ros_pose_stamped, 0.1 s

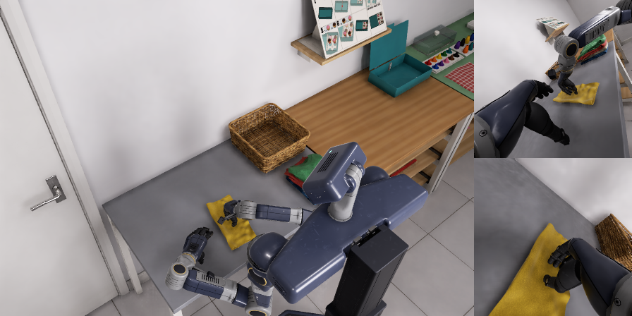R 517 36 816, 3 0 -100, 99 -16 3, 24, tips 15 24 125, 21 63 125, 4 63 125, -12 64 122, -28 66 109. L 406 234 935, 28 -42 -86, -50 71 -50, 96, tips 15 9 124, 21 -103 125, 4 -103 126, -12 -104 122, -27 -100 104. Base. Camera -398 676 2389, 55 -41 -73, -60 -80 0
right_pose: {position: {x: 0.5168, y: 0.0363, z: 0.8163}, orientation: {x: 0.760, y: 0.649, z: 0.009, w: 0.009}}
right_gripper: {position: 0.0238}
right_thumb: {thumb_x: 0.0149, thumb_y: 0.0242, thumb_z: 0.1246}
right_index: {index_x: 0.0210, index_y: 0.0629, index_z: 0.1254}
right_middle: {middle_x: 0.0043, middle_y: 0.0630, middle_z: 0.1254}
right_ring: {ring_x: -0.0124, ring_y: 0.0637, ring_z: 0.1217}
right_little: {little_x: -0.0281, little_y: 0.0657, little_z: 0.1093}
left_pose: {position: {x: 0.4058, y: 0.2344, z: 0.9348}, orientation: {x: -0.290, y: 0.921, z: -0.250, w: 0.076}}
left_gripper: {position: 0.0960}
left_thumb: {thumb_x: 0.0152, thumb_y: 0.0093, thumb_z: 0.1239}
left_index: {index_x: 0.0215, index_y: -0.1029, index_z: 0.1246}
left_middle: {middle_x: 0.0037, middle_y: -0.1033, middle_z: 0.1257}
left_ring: {ring_x: -0.0124, ring_y: -0.1036, ring_z: 0.1216}
left_little: {little_x: -0.0275, little_y: -0.1004, little_z: 0.1044}
base: {forward: 0.0000, left: 0.0000, turn_left: 0.000}

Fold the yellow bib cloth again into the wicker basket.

right_pose: {position: {x: 0.5172, y: 0.0361, z: 0.8127}, orientation: {x: 0.761, y: 0.649, z: 0.009, w: 0.011}}
right_gripper: {position: 0.0140}
right_thumb: {thumb_x: 0.0149, thumb_y: 0.0302, thumb_z: 0.1246}
right_index: {index_x: 0.0210, index_y: 0.0579, index_z: 0.1254}
right_middle: {middle_x: 0.0043, middle_y: 0.0580, middle_z: 0.1254}
right_ring: {ring_x: -0.0124, ring_y: 0.0587, ring_z: 0.1217}
right_little: {little_x: -0.0271, little_y: 0.0597, little_z: 0.1093}
left_pose: {position: {x: 0.4060, y: 0.2344, z: 0.9347}, orientation: {x: -0.290, y: 0.921, z: -0.250, w: 0.076}}
left_gripper: {position: 0.0956}
left_thumb: {thumb_x: 0.0155, thumb_y: 0.0090, thumb_z: 0.1240}
left_middle: {middle_x: 0.0037, middle_y: -0.1034, middle_z: 0.1257}
left_ring: {ring_x: -0.0123, ring_y: -0.1033, ring_z: 0.1216}
left_little: {little_x: -0.0278, little_y: -0.1018, little_z: 0.1037}
base: {forward: 0.0000, left: -0.0002, turn_left: 0.000}
